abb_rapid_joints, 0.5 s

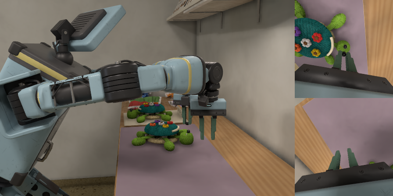R joints 137 32 -104 68 -77 89 137, 639 -258 138, 0 -1 -100, -98 21 0, 23. L joints 127 -1 -90 48 93 -94 -68, 631 6 113, -1 0 -100, 89 -46 -1, 13. Torso joints 324. Base. Camera 383 -1097 440, 7 98 -19, 100 -8 -3
T_ROB_R: MoveAbsJ [137.1,32.0,-104.0,67.7,-77.0,89.3,136.5], vmax, fine, tool0;
T_ROB_R: g_MoveTo 23.0;
T_ROB_L: MoveAbsJ [126.9,-0.7,-89.7,48.2,93.5,-93.6,-68.2], vmax, fine, tool0;
T_ROB_L: g_MoveTo 13.0;
Set_torso [324.5];
Set_base [0.0,0.0,0.0];

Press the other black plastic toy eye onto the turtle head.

T_ROB_R: MoveAbsJ [137.1,32.0,-104.0,67.8,-77.0,89.3,136.5], vmax, fine, tool0;
T_ROB_L: MoveAbsJ [126.0,-2.2,-89.3,48.3,92.9,-92.5,-66.5], vmax, fine, tool0;
T_ROB_L: g_MoveTo 0.0;
Set_base [0.1,0.1,0.0];
